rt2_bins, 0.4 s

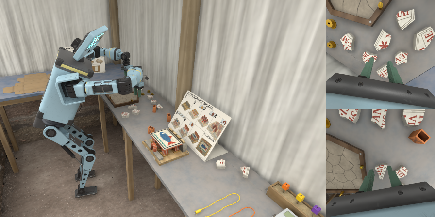R 524 -93 963, -1 0 -100, 41 -91 0, 37. L 530 338 958, 6 -6 -100, -63 77 -9, 38. Base. Camera 164 -1687 1738, 30 82 -48, 94 -33 4

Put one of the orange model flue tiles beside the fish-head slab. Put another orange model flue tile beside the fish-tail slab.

0 168 86 125 128 128 196 168 146 165 128 116 132 223 168 128 128 128
